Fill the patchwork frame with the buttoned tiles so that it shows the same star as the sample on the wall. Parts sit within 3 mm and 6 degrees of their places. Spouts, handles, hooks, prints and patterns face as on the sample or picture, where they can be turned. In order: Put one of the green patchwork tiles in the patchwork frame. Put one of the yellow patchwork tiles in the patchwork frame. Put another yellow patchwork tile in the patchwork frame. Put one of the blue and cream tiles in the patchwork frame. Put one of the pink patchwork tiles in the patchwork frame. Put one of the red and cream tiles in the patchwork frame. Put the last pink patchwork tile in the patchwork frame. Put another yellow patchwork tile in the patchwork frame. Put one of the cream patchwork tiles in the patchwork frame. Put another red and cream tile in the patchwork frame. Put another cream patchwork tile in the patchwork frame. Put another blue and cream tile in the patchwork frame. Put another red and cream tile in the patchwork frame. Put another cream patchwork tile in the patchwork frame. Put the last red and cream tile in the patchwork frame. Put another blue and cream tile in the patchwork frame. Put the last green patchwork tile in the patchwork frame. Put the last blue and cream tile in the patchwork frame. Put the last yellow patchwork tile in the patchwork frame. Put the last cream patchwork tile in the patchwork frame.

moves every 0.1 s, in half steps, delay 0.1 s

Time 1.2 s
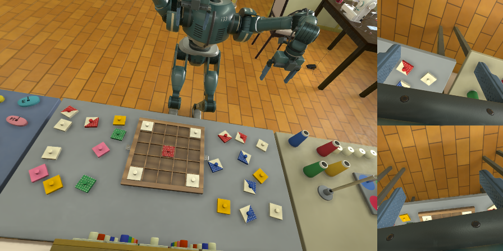C554 R518599453500600500600500500110e453560490 L616620407501600501600499501110e650580472

hold
B502499500
B509497499
B518493498
B528490496
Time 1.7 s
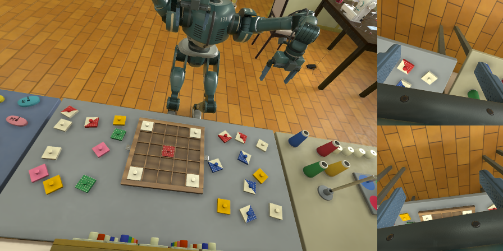C554 R517599450500600499600500500110e452560486 L615620404501600500600499501110e649580468

B537487495
B544484495
B550481494
B555480493
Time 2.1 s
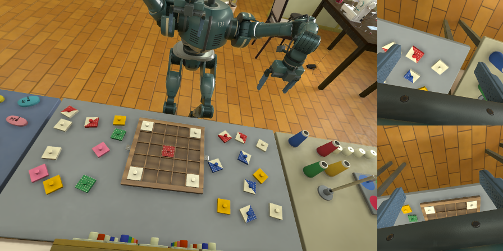C554 R509599432500600499600500498110e444560470 L606620384501600500600499499110e641580448

B560478492
B562477492
B564476492
B565476492
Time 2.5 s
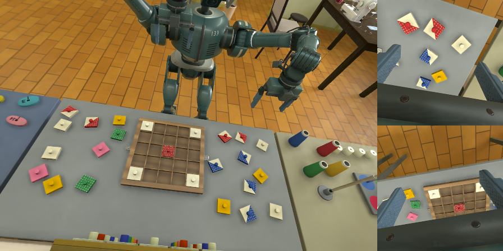C554 R497599406500600500600500496110e433560445 L592620356501600500600499497110e629580419

B564477492
B561478493
B558479493
B552480493
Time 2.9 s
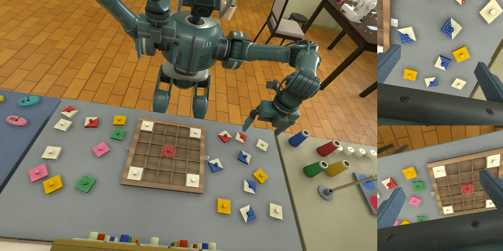C554 R484599380500600500600500494110e421560421 L579620328501600501600499494110e617580390

B547482494
B540485495
B532488496
B524492497
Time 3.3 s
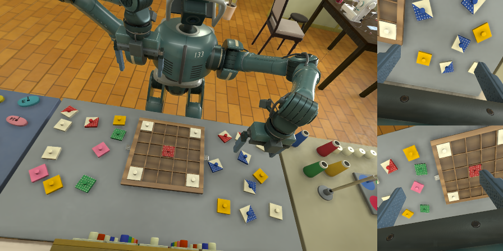C554 R474599362500600500600500492110e413560405 L568621308501600501600499493110e608580371

B515495498
hold
hold
hold
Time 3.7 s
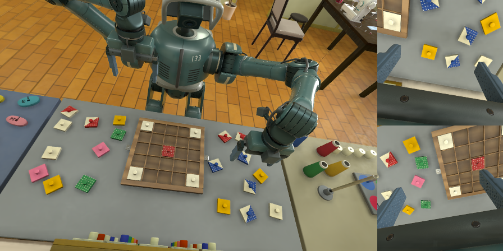C554 R473599360500600500600500492110e411560402 L567620306501600501600499492110e606580367

hold
hold
hold
hold
R499502498
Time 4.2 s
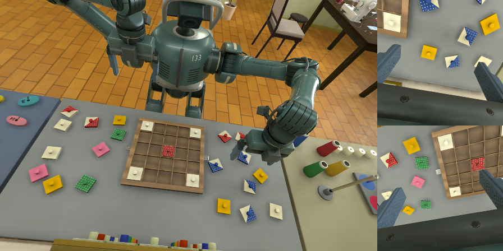C554 R473599360500600500600500492110e411560402 L567620306501600500600499492110e606580368

R495508496
R491520491e490514487
R487532484503500501500e482526476
R480546477e476538470
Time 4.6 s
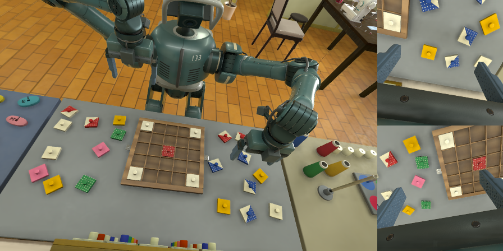C554 R471603358500600500600500492110e409563399 L567620306501600500600499492110e606580368

R474560473503500501500e470550466
R469572474502500499500e463560466
R468580475502502499500e462566469
R466588476502502499500e461576471
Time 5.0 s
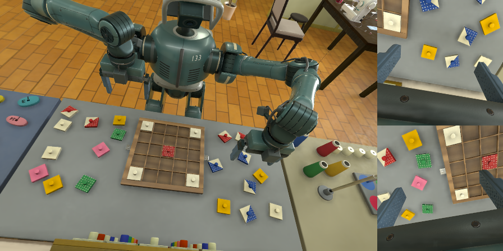C554 R465618353500600502600500491110e402575392 L567620306501600500600499492110e606580368

R466592480502502499500e460582477
R464594485499504498500e460584486
R463592491499506498500e461582496
R464590497498508501500e465578503
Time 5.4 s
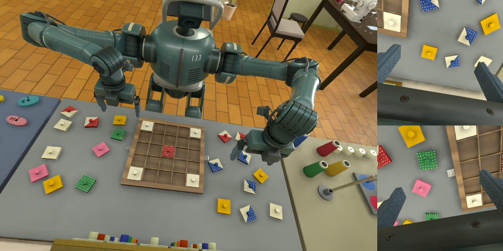C554 R457638349502600502599499489110e393593389 L567620306501600500600499492110e606580367

R468582500498508501500e471568509
R471572505498506501500e474562515
R472564507498506501500e477556517
R475552509498506501500e484546516
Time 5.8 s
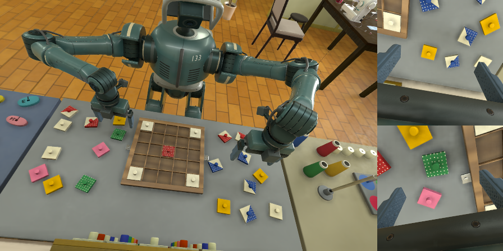C554 R451655350501600501599499483110e387607391 L567620306501600501600499492110e606580367

R482538508498504501500e489534513
R488526507499502503500
R495514503498502501500
hold
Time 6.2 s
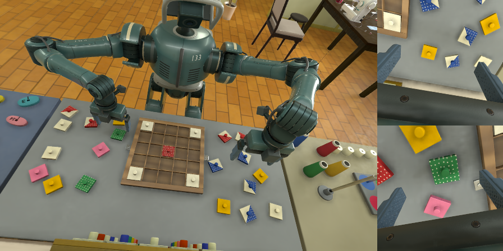C554 R448661351500600500598500481110e385612394 L567620306501600500600499492110e606580367

R500500500500500500500
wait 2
R502504499500500500460 L500500500500500500460
R503508498500500500460 L500500500500500500460
R503512498500500500460 L500500500500500500460
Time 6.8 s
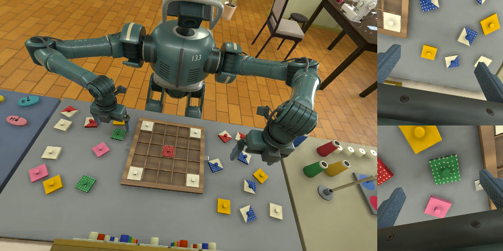C554 R448662351500600500598500481104e385612393 L567620306501600501600499492105e606580367

R506516499500502500460 L500500500500500500460
R508520498500502500460 L500500500500500500460
R508520498500500500460 L500500500500500500460
R506520499500500500460 L500500500500500500460
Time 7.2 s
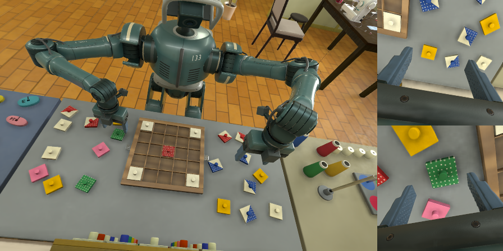C554 R450665351500600500598500480068e386613392 L567620306501600501600499492069e606580367

R503524498500500500465 L500500500500500500463
R502526499
R500526500
R500522500
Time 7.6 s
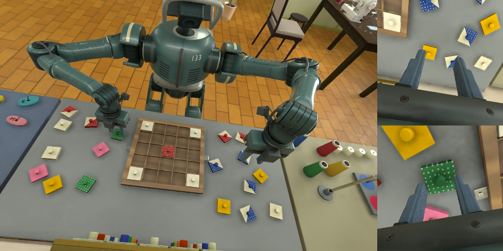C554 R450670350500600500598500480032e386616391 L567620306501600501600499492033e606580367

R500514500
hold
hold
R500500500500500500472
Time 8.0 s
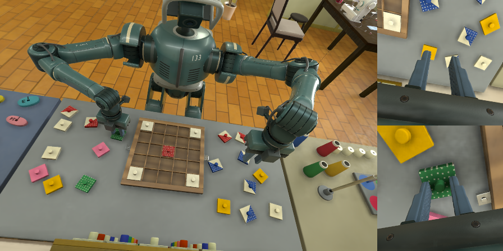C554 R450673350500600500598500480028e386616391 L567620306501600501600499492028e606580367

hold
hold
hold
R500498500
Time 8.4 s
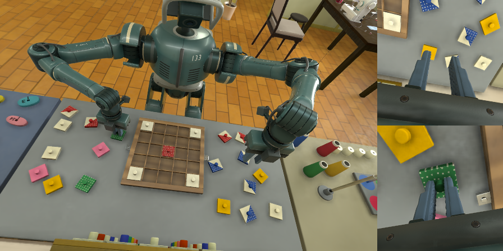C554 R450673350500600500598500480013e386616391 L567620306501600501600499492028e606580367

R500490500 L505504502
R502478499 L511512503
R513462499 L521524504500494500500
R533452498500498500500 L531534506500486500500
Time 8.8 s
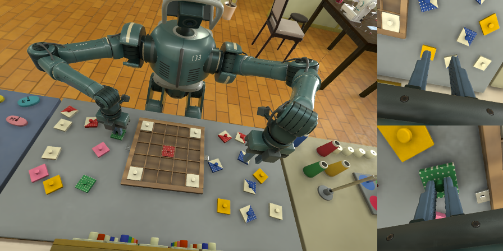C554 R451670350500600500598500480013e387615391 L568622306501600500600499493028e608581368

R563458495500496500500 L543544508500478500500
R587474493500496500500e557478430 L551552509500474500500
R601488492501496502500e571480422 L551556510500472500500
R605496492500496500500e577488425 L551556510500470500500
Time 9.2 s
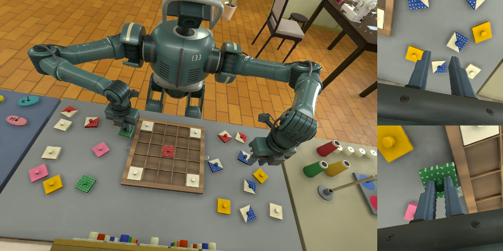C554 R466662349500600500598500483013e398610377 L578632308501600500600499509028e617586372

R605500492499494498500e581494432 L551556510501470502500
R603500491499494498500e583494440 L551554510500472500500
R603500491500496500500e589492446 L551554510500472500500
R604500493500496500500 L551554510500472500500
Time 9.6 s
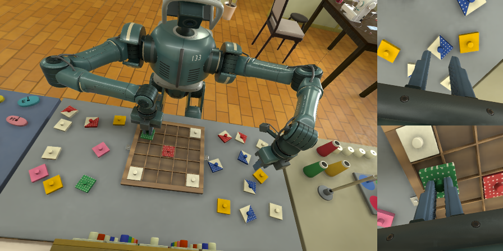C554 R488662348500600500599501486013e417608363 L589644310500600500595499531028e624592377

R604500493499496498500 L551556510500472500500
R601500492499496498500 L550554511500472500500
R589500492499494498500 L544546510500472500500e524532519
R572500494 L536538507498474501500
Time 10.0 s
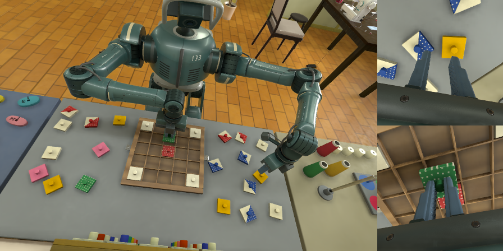C554 R511662347500600501599501490013e437608356 L599656313500600500586500550028e630598381

R551500497500496500500 L525528504500480500500
R531500499 L515516503500486500500
R513500499 L507506501
hold
